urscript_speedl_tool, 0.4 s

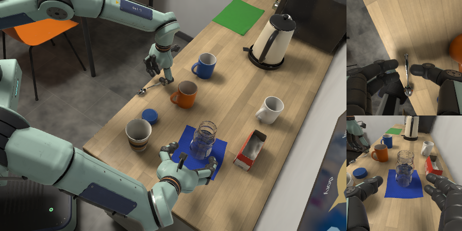R 144 780 409, 42 50 76, 88 -1 -47, 100, tips 0 -62 176, 15 61 178, -15 61 178. L 34 903 845, -4 100 4, 63 5 -78, 22, tips 0 23 159, 15 -21 160, -15 -21 160. Camera 941, 9 81 58, 99 -11 0

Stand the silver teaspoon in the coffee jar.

speedl(in_tool([0.000, 0.000, 0.000, 0.00, 0.00, 0.00]), a=5) # right
rq_move(88) # right
set_thumb([0.000, 0.000, 0.000]) # right
set_index([0.000, 0.000, 0.000]) # right
set_middle([0.000, 0.000, 0.000]) # right
speedl(in_tool([0.002, 0.011, 0.074, 0.00, 0.02, 0.02]), a=5) # left
rq_move(218) # left
set_thumb([0.000, 0.000, 0.000]) # left
set_index([0.000, 0.000, 0.000]) # left
set_middle([0.000, 0.000, 0.000]) # left
